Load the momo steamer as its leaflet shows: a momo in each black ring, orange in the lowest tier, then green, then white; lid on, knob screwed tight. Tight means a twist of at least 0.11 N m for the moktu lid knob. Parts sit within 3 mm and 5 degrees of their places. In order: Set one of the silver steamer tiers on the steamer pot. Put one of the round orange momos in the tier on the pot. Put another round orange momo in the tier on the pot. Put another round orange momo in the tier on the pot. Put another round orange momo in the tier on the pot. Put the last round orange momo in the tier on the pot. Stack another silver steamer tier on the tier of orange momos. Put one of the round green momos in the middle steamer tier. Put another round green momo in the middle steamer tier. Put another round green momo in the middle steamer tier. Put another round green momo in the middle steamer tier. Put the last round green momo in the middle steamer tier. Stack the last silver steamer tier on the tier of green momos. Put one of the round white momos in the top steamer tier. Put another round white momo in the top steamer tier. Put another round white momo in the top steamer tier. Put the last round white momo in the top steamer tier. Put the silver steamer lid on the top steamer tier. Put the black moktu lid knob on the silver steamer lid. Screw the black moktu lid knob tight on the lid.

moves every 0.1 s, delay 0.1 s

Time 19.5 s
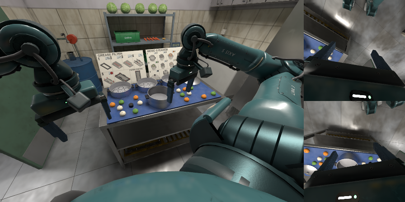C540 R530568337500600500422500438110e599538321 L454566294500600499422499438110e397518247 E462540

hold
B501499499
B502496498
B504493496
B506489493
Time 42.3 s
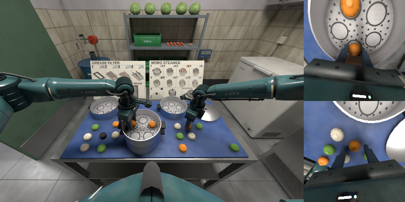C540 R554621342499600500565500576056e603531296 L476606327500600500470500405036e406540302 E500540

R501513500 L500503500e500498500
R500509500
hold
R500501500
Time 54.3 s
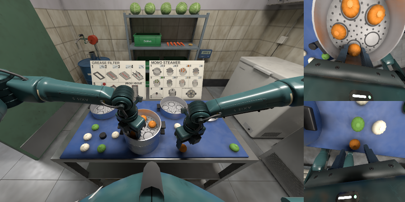C540 R538617309500600500593500536056e604527295 L481604313504600505582500442037e406535302 E500540

R501508501 L500503501
R501516502 L500507502
R501518501 L500508501
R500517500500500499492e499514504 L500507500
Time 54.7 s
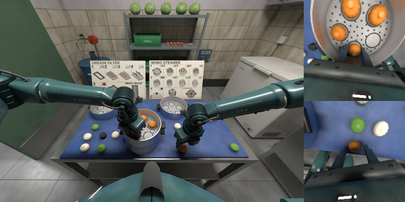C540 R539621310500600500593500536056e603530296 L481606314504600505582500442037e406536302 E500540

R500514500
R500510500
hold
hold
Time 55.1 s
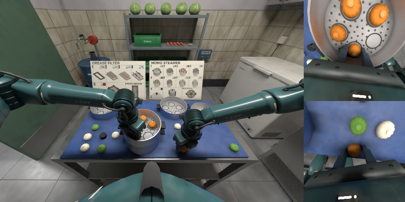C540 R539627310500600500593500536048e603535297 L481608314504600505582500442037e406537302 E500540

R500500501500500501486 L500502500500500500515
hold
R500500500500500500500
hold
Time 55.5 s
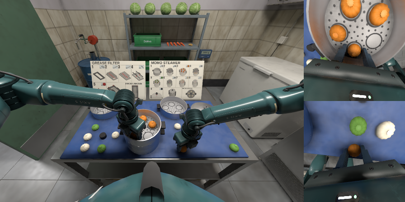C540 R539627310500600500593501536037e603535297 L481608314504600505582500442051e406537302 E500540

hold
R500500500500500500497
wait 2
R500488500 L500487500
R499474500 L498473501500499500500
R494463501500499500500 L491464506500496500500
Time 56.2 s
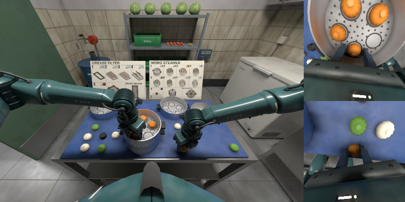C540 R539625310500600500593500536036e603534297 L481606313504600505582500442052e406536302 E500540

R488456502500498500500 L482461512500492500500
R479455503500496500500e488474502 L470469519499488499500
R471457503500494500500 L460481525498484499500
R465462504500494499500 L456492528498482500500
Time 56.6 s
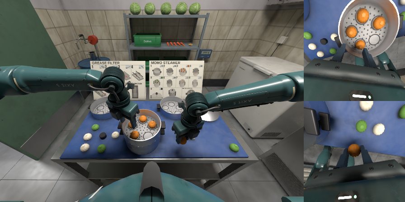C540 R533607310499600500592500539036e602524296 L473590319504600505588499452052e398530297 E500540

R461466505500493500500 L455498529498481501500
R458472505500492500500 L455503529499482501500
R454478505500492500500 L455507529499482500500e486504487
R452490506500491500500 L455509529499481500500e490502490
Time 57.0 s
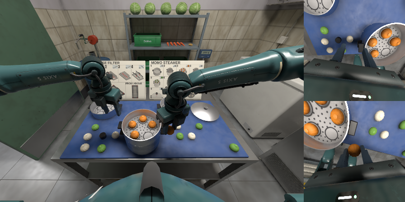C540 R516591312500600500587500549036e588516301 L454588331503600503598498478052e389531289 E500540

R455504505500492500500 L455510529499481500500
R468520503500494501500 L456511529499482501500
R483531502500497501500 L457513528499482501500
R494531501 L458515528499482501500
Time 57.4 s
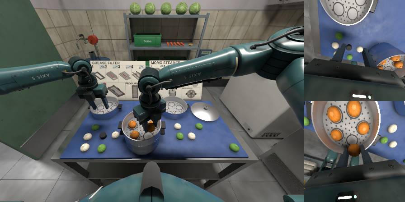C540 R498592314500600500581500559036e570518307 L434593344502600502600498507052e386533286 E500540

R498524500e494508503 L458516528500482501500
R500513500e497503501 L458518527500483501500
R500504500 L460520526499483501500
L467522522500486501500
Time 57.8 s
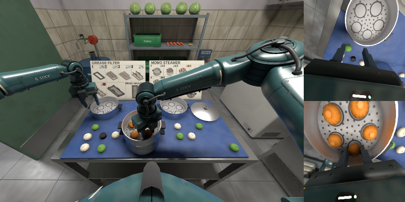C540 R496603314500600500580500559036e567523309 L415600357501600500594499534052e387537287 E500540

L474522518500489501500
R500500500500499500500 L483521512500493500500
L492519506501497500500
L498511502501499501500
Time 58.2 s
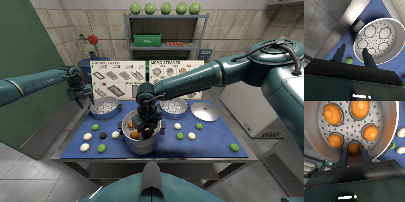C540 R496603314500600500580500560036e567523309 L403610365501600499587500550052e391542292 E500540

hold
hold
hold
R501503500 L500510502
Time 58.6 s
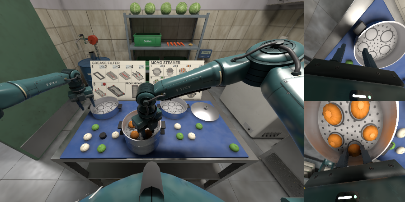C540 R496603314500600500580500560036e567523309 L402612365500600500586500551052e392544292 E500540

R502507499 L500519504
R501508500 L500524503
R500506500 L499523501500500500468
L500519500
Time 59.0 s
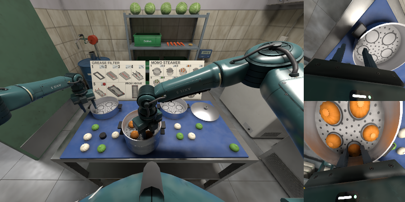C540 R496605314500600500580500560036e567524309 L402619366500600500586500551052e394547294 E500540

L500513500
L500506500
hold
R500501500500500500516 L500500500500500500480
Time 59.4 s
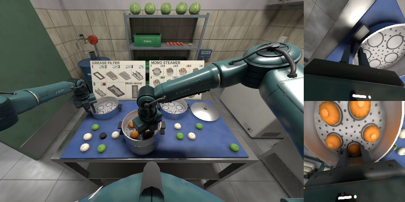C540 R496606314500600500580500560036e567524309 L402625366500600500586500551020e395550295 E500540

hold
hold
hold
L499500500500500500500
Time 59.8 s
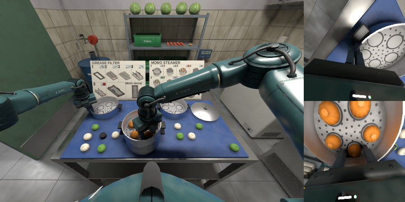C540 R496606314500600500580500560052e567525310 L402625366500600500586500551004e395550295 E500540

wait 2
L500500500
R501498500 L500498500
R501488500 L500488500
R503475500 L501475499
R512465499500498500500 L507462497
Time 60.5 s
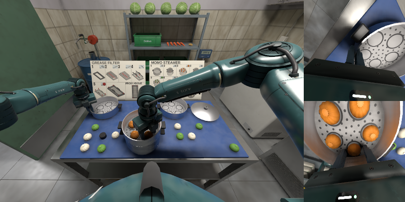C540 R497604314500600500580500560052e567523309 L402624366499600499586501551004e395549294 E500540

R523463499500496500500e513490494 L512455492e488476491
R537471499500494500500e538486486 L520455486e487476488
R549484498500492501500e548489480 L527461480e486480486
R552494497500491500500 L532468474e488485487
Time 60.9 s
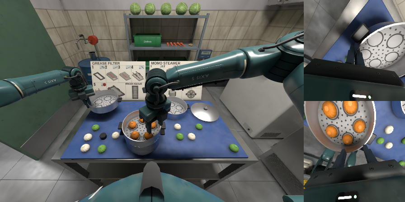C540 R507590314500600500576500565052e579517305 L407607363499600500586501551004e390540290 E500540

R552500497500491500504 L535471473500500498500
R553505498500491500500 L536477472
R553507498500491499500 L538480471
R553509497500491499500 L540482469
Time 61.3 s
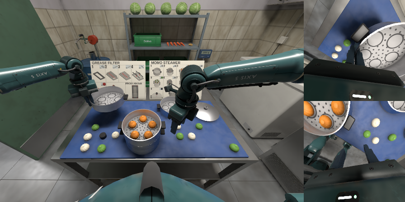C540 R530589313499600500567500575056e602518294 L422594351499600500586501551004e385534285 E500540

R553511497500491499500 L540483469
R552513497500491499500e535515463 L540485469500500498500
R551514497500492499500e531515461 L541488469
R551514498500492499500e527517460 L541490469e507490506
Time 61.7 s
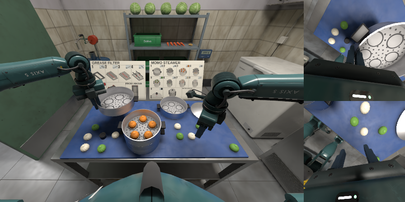C540 R553594312500600500555500583056e620526278 L439587337499600500586501551004e385531284 E500540

R551515498500491500500 L541491469
R551516498500491500500 L541493469
R551518497500491499500 L540496469500500498500
R549520497500492499500 L535502472
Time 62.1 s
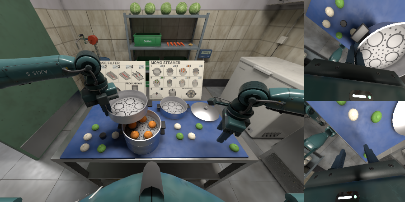C540 R576600311499600500544500590056e631534259 L456583323499600500586501551004e390527288 E500540

R547521498500492499500 L529507477
R541522498500493499500 L519511486
R533523498500494499500 L509514494
R520521499 L503509498
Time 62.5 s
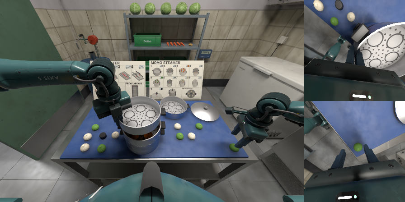C540 R597610310499600500533500594056e634541246 L469586313500600500586500551004e396526294 E500540

R510518500500498500500
R504510500500499500500
hold
hold
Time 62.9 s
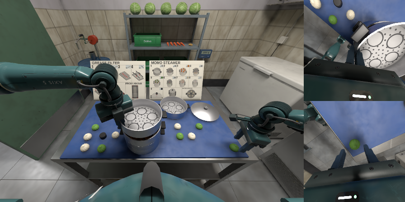C540 R603617310500600500529500596056e635542244 L469589312500600499586500551004e397527294 E500540

hold
hold
R499500500 L500499500501500498500
hold
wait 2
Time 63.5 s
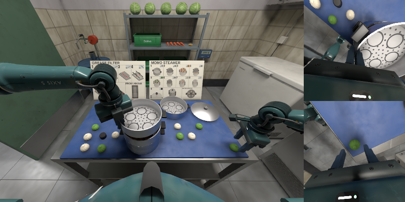C540 R602617310500600500529500596056e635542245 L469589312501600500586499551004e396528294 E500540

L501505502500501501500
L500510503501503501500
L500511502501502500500e504501502
L500508500
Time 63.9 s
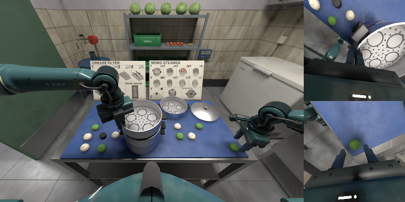C540 R602617310500600500530500596056e635542244 L469591313500600500587501549004e397528295 E500540

L500504499
R500500500
hold
hold
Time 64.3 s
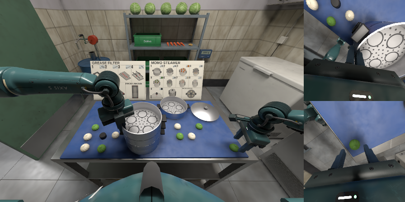C540 R602617310500600500529500596056e635542245 L469594313500600500587500549004e397529295 E500540

R500508501 L501499501
R500516501 L501500501
R500519500 L501501500
R500518500500500500492 L500502500
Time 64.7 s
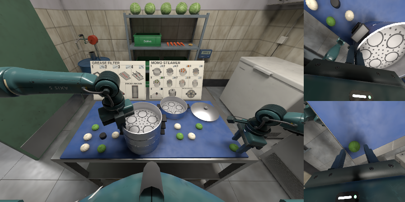C540 R602622310500600500530500596056e635542246 L469594313500600500587500549004e397529295 E500540

R500513500
R500509500 L500500500
R500505500
hold
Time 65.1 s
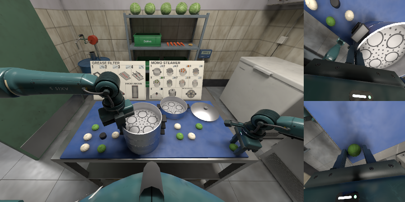C540 R602627310500600500530500596048e634543249 L469595313500600500587500549004e397529295 E500540

hold
R500500500500500500486 L500501500500500500520
hold
L500501500500500500500
hold
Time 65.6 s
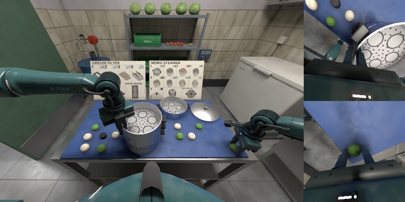C540 R602628310500600500530500596040e634543249 L469595313499600500587501549017e397529296 E500540

hold
hold
R496488501500499500496 L500488500
R490475502500498500500 L498475501
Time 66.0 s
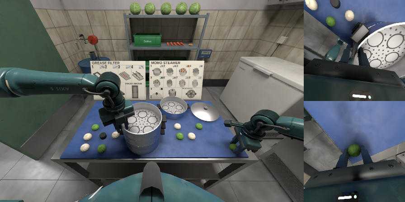C540 R602627310500600500529500596037e634543249 L469594313499600500587501549024e397529296 E500540

R479467504500497500500 L489468505500502500500
R468464506500495500500 L479468510500503500532
R461463508500493500500 L467482516500504500500
R459465508500493500500 L458498521500505500500
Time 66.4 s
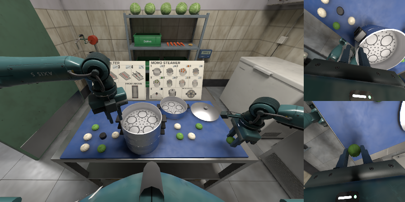C540 R591612312500600500523500597037e634541251 L463581316500600500589500546030e394525292 E500540

R458467508499493500500 L455510522500506500500
R457467509499492500500 L456517522500506500500
R457468509500492501500 L458521521500506501500
R456469508500492501500e480479533 L459524520500505501500e487509486
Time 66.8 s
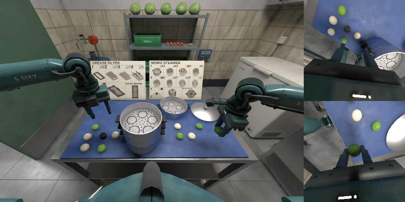C540 R572597316500600500511500599037e629535264 L444586326500600500593500538056e384530283 E500540

R455470508500492500500e476477535 L461528519500505500500
R455471509500492500500e473479534 L463530519501505500500
R454472509500492501500e470480532 L466534517501504501500
R454473509500492501500e468481530 L470536515500504501500
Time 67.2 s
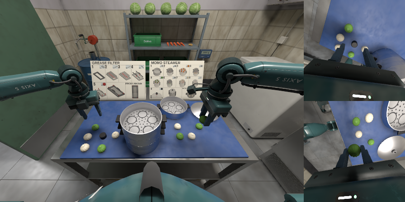C540 R552583319500600500499500600037e619525279 L427599334500600500595500531056e379535278 E500540

R453474510500492501500e465481528 L479536510500503500500
R452476510500491500500 L487534506501502500500
R452479509500491500500 L494528503
R450482509501491501500 L499520501
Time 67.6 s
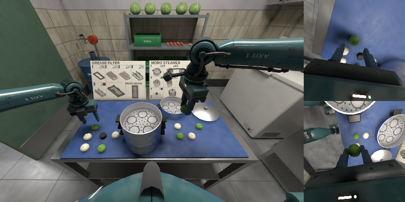C540 R531572323501600499486501599037e603517293 L418615338500600500596500527056e379540277 E500540

R449489510501491501500 L500510500
R449497510500491500500 L500503500
R455515508500492500500
R466532506501494501500e469513514
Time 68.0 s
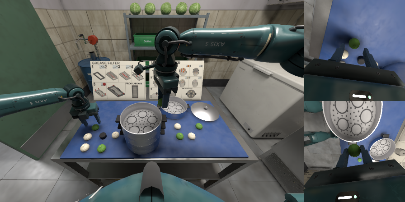C540 R508569327501600499472501596037e582514303 L418619338500600500596500527056e379542278 E500540

R481540504501496501500e482515510
R492541502
R498535500
R500526500
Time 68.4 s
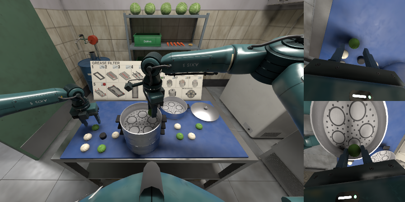C540 R501588329500600500467500595037e572522308 L418619338500600500596500527056e379542278 E500540

R500513500500500500500
R500505500
hold
hold
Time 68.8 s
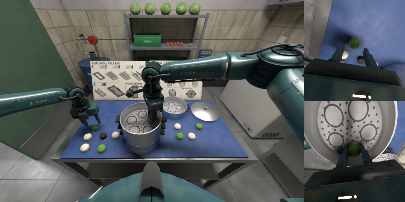C540 R500591329500600500467500595037e572524309 L418619338500600500596500527056e379542278 E500540

hold
R501503499 L500508501
R501507499 L499516502
R501508500 L499519502
R500507500 L499518501500500500492
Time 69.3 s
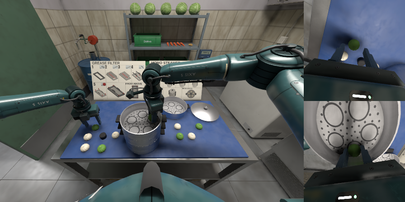C540 R501593329500600500468500595037e572525309 L418622339500600500596500527056e380544279 E500540

R500504500 L500514500
L499510500
hold
L500502500
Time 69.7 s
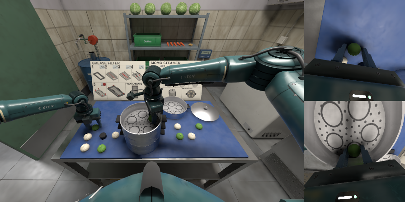C540 R501595329500600500468500595037e572526309 L418628339500600500596500527048e381546280 E500540

R500502500500500500516 L501500500500500500486
hold
L500500500
hold
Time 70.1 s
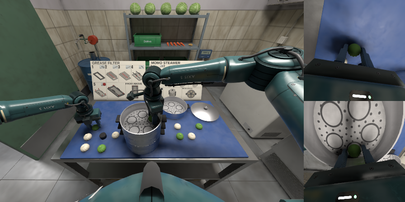C540 R501595329500600500468500595048e572526309 L418629339500600500596500527038e381546280 E500540

hold
L500500500500500500497
L500500500500500500497
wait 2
R501488500 L500488500
R502475500 L502475500
